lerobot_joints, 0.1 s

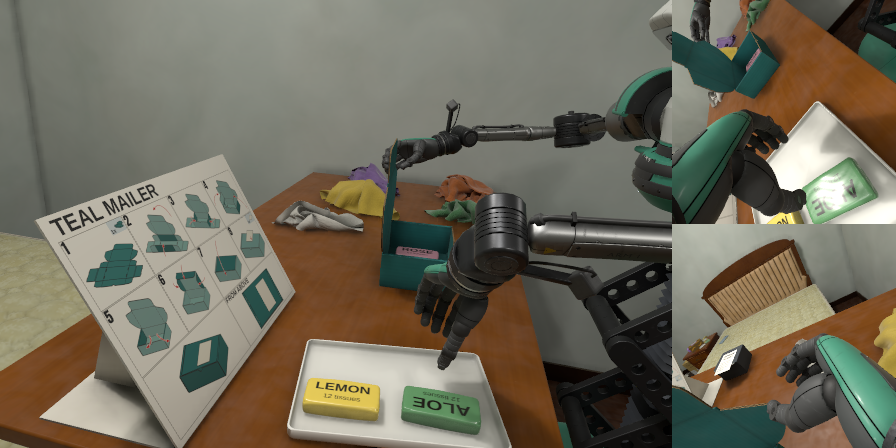R joints 59 65 -59 100 71 -17 78, 628 -192 201, 31 85 -42, 94 -34 0, 31, tips 15 24 124, 21 70 125, 4 70 125, -13 70 122, -27 72 110. L joints 29 78 -24 83 117 -76 -99, 461 440 92, 22 1 -97, -5 100 0, 62, tips 15 -8 124, 21 -85 126, 4 -85 125, -13 -86 122, -28 -88 109. Torso joints 234. Base. Camera 478 1004 434, 23 -92 -32, -96 -26 5
{"right_j1.pos": 59.0, "right_j2.pos": 64.9, "right_j3.pos": -59.4, "right_j4.pos": 100.3, "right_j5.pos": 70.5, "right_j6.pos": -17.1, "right_j7.pos": 77.9, "right_grip.pos": 32, "right_thumb_x.pos": 14.9, "right_thumb_y.pos": 24.0, "right_thumb_z.pos": 124.4, "right_index_x.pos": 21.0, "right_index_y.pos": 69.7, "right_index_z.pos": 125.1, "right_middle_x.pos": 3.7, "right_middle_y.pos": 70.0, "right_middle_z.pos": 125.3, "right_ring_x.pos": -12.9, "right_ring_y.pos": 70.3, "right_ring_z.pos": 121.7, "right_little_x.pos": -27.3, "right_little_y.pos": 72.5, "right_little_z.pos": 109.6, "left_j1.pos": 28.8, "left_j2.pos": 77.7, "left_j3.pos": -23.8, "left_j4.pos": 83.3, "left_j5.pos": 116.9, "left_j6.pos": -75.9, "left_j7.pos": -99.0, "left_grip.pos": 64, "left_thumb_x.pos": 15.0, "left_thumb_y.pos": -8.5, "left_thumb_z.pos": 124.4, "left_index_x.pos": 21.2, "left_index_y.pos": -85.3, "left_index_z.pos": 125.7, "left_middle_x.pos": 4.0, "left_middle_y.pos": -85.1, "left_middle_z.pos": 125.1, "left_ring_x.pos": -12.8, "left_ring_y.pos": -85.9, "left_ring_z.pos": 121.5, "left_little_x.pos": -27.5, "left_little_y.pos": -87.6, "left_little_z.pos": 108.8, "t1.pos": 234.3, "forward.pos": 0.0, "left.pos": 0.0, "turn_left.pos": 0.0}

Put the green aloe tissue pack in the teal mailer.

{"right_j1.pos": 59.0, "right_j2.pos": 64.9, "right_j3.pos": -59.4, "right_j4.pos": 100.3, "right_j5.pos": 70.6, "right_j6.pos": -17.1, "right_j7.pos": 77.9, "right_grip.pos": 32, "right_thumb_x.pos": 14.9, "right_thumb_y.pos": 23.5, "right_thumb_z.pos": 124.4, "right_index_x.pos": 21.0, "right_index_y.pos": 70.3, "right_index_z.pos": 125.1, "right_middle_x.pos": 3.7, "right_middle_y.pos": 70.6, "right_middle_z.pos": 125.3, "right_ring_x.pos": -12.9, "right_ring_y.pos": 70.9, "right_ring_z.pos": 121.7, "right_little_x.pos": -27.3, "right_little_y.pos": 72.3, "right_little_z.pos": 109.6, "left_j1.pos": 29.3, "left_j2.pos": 76.0, "left_j3.pos": -23.9, "left_j4.pos": 76.6, "left_j5.pos": 116.2, "left_j6.pos": -79.3, "left_j7.pos": -104.0, "left_grip.pos": 65, "left_thumb_x.pos": 15.0, "left_thumb_y.pos": -8.2, "left_thumb_z.pos": 124.4, "left_index_x.pos": 21.2, "left_index_y.pos": -84.8, "left_index_z.pos": 125.7, "left_middle_x.pos": 4.1, "left_middle_y.pos": -84.7, "left_middle_z.pos": 125.1, "left_ring_x.pos": -12.8, "left_ring_y.pos": -85.6, "left_ring_z.pos": 121.5, "left_little_x.pos": -27.5, "left_little_y.pos": -87.1, "left_little_z.pos": 108.9, "t1.pos": 234.3, "forward.pos": 0.1, "left.pos": -0.1, "turn_left.pos": 0.0}
